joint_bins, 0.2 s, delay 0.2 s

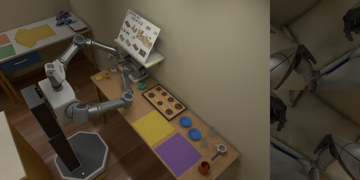R joints 69 16 -69 68 2 -60 87, 857 63 87, 53 7 -85, 85 -1 53, 13, tips 15 30 134, 16 71 135, 7 47 80, -11 43 71. L joints 93 54 -105 79 -160 30 -75, 860 238 88, 52 -9 -85, -85 3 -53, 13, tips 15 -30 134, 17 -71 135, 7 -47 80, -11 -43 72. Torso joints 651. Base. Camera -70 -1057 1360, 40 54 -74, 79 -61 -1

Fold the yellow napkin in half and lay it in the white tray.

128 130 127 133 128 125 129 36 128 126 128 128 130 128 128 128 128 128 128 128 128 130 129 132 127 130 128 36 128 130 128 128 126 128 128 128 128 128 128 128 128 128 128 128
